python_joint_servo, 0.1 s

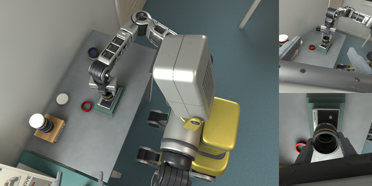R joints 92 26 -85 104 -87 95 159, 406 -59 812, 0 0 -100, -99 -16 0, 55. L joints 7 63 42 112 -41 86 -37, 320 302 1048, 30 -93 -21, -95 -30 -7, 110. Torso joints 230. Base. Camera 140 264 1737, 12 -36 -92, -96 -29 -1
right.servo_j([1.604, 0.458, -1.486, 1.816, -1.521, 1.657, 2.773])
right.gripper.move(0.055)
left.servo_j([0.127, 1.105, 0.730, 1.961, -0.722, 1.503, -0.644])
left.gripper.move(0.110)
torso.move(0.230)
base.move(0.000, 0.000, 0.000)

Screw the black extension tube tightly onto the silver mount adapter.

right.servo_j([1.608, 0.459, -1.497, 1.816, -1.520, 1.648, 2.895])
right.gripper.move(0.045)
left.servo_j([0.123, 1.099, 0.732, 1.964, -0.725, 1.505, -0.646])
torso.move(0.232)
